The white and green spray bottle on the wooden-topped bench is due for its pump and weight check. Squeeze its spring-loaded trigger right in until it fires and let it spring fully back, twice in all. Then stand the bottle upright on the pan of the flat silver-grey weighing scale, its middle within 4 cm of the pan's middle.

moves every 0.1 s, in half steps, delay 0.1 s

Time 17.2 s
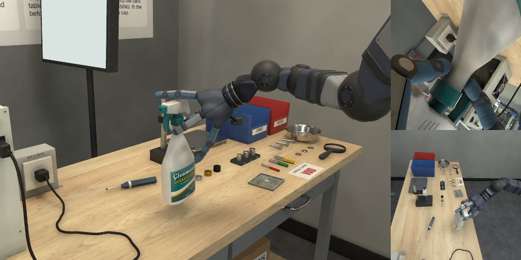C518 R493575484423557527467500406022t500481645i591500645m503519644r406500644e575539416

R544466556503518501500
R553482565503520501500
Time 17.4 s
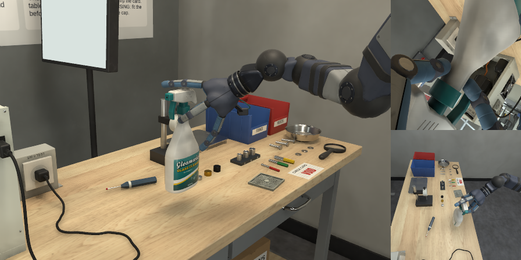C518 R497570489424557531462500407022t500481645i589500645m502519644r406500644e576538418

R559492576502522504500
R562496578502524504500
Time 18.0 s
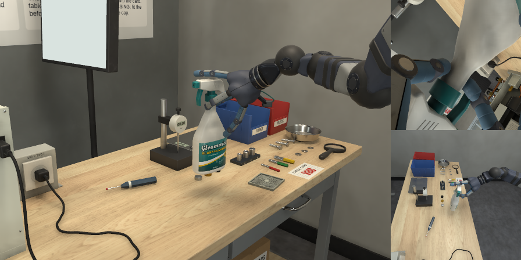C518 R516568512433555550441500419022t500481645i589500645m502519644r406500644e582535424

R549496561503520501500
R539494550503516501500t501523486m494470481
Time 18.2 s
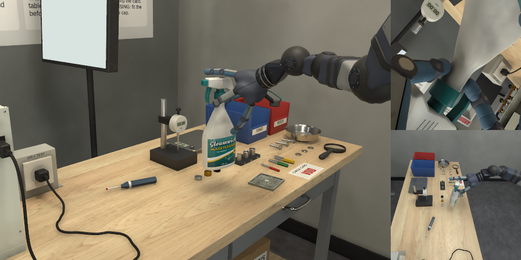C518 R523569520437554555434500425022t500481645i589500645m502519644r406500644e583533426

R534496541501514502500
R523494533501510502500
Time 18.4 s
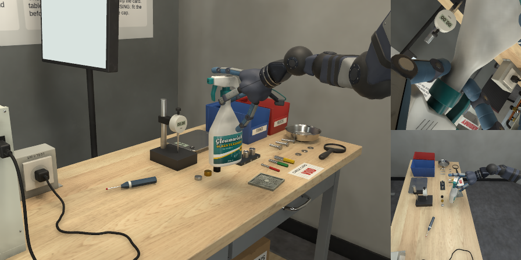C518 R527569526440554559430500429022t500481645i589500645m502519644r406500644e584532428

R515498521502508499500
R508496512
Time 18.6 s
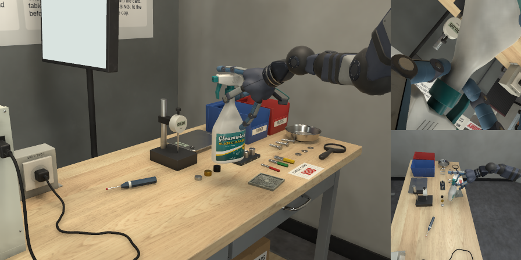C518 R530568529442553561427499431022t500481645i589500645m502519644r406500644e584530430

hold
hold
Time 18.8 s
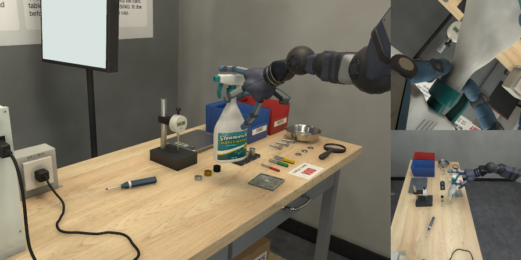C518 R531568531443553563426500433022t500481645i589500645m502519645r406500644e584530430

hold
hold
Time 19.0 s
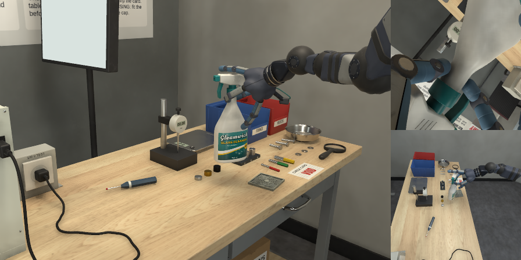C518 R531568531443553563426500433022t500481645i589500645m501519645r406500644e584530430

hold
R499496503
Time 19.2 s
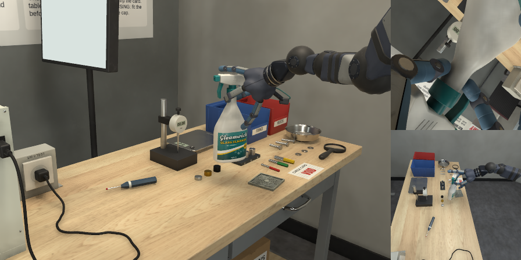C518 R531568531443553563426500433022t500481645i589500645m502519645r406500644e584530430

hold
R499494503
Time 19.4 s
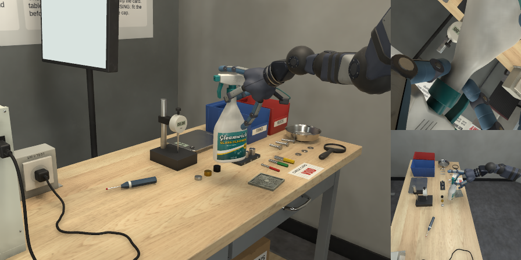C518 R531568531443553563426500433022t500481645i589500645m501519645r406500644e584530430

Rt501523486m494469480
hold
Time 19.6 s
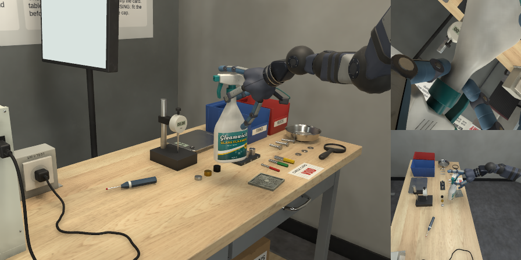C518 R531568531443553563426500433022t500481645i589500645m502519645r406500644e584530430

hold
B501498500
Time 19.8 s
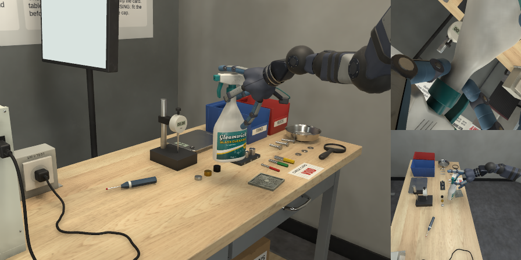C518 R531568531443553563426500433022t500481645i589500645m501519645r406500644e584530430

B503491500
B506481500
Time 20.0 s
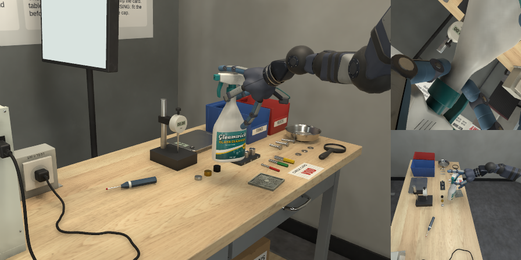C518 R531568531443553563426500433022t500481645i589500645m500519645r406500644e584530430

B509470500
B512461500
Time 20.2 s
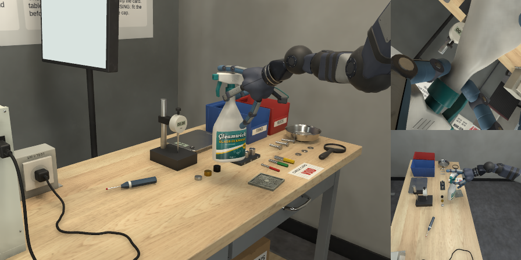C518 R530568535443553563426500433022t500481645i589500645m500519645r406500644e583530434

B515453500
B518447500
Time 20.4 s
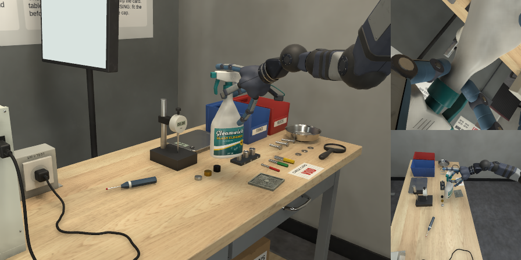C518 R529568543443553563426500433022t500481645i589500645m500519645r406500644e582530442

B519441499
B520437499
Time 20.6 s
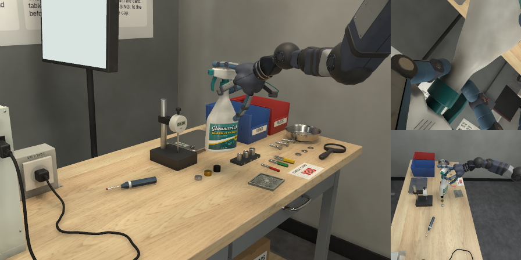C518 R527568555443553563426500433022t500481645i589500645m500519645r406500644e580530454

B520435500
B521435500
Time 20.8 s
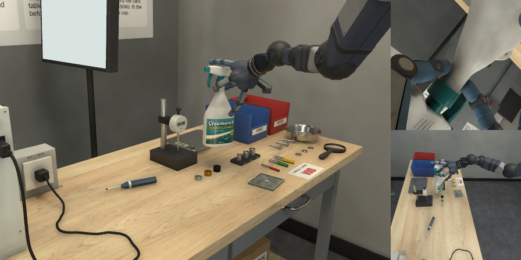C518 R525568569444553563426500433022t500481645i589500645m500519645r406500644e578530468

B520436500
B520439500
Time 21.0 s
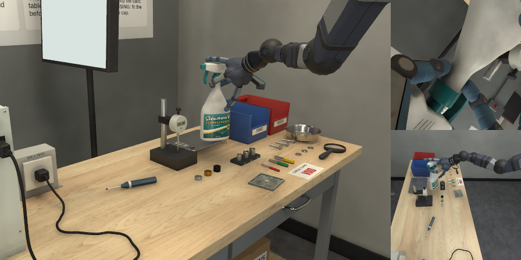C518 R522568584444553563426500433022t500481645i589500645m500519645r406500644e575530483

B518443500
B516449499
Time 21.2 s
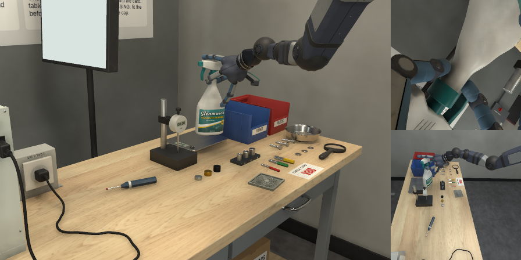C518 R520568598444553563426500433022t500481645i589500645m500519645r406500644e573530496

B514456499
B512464500
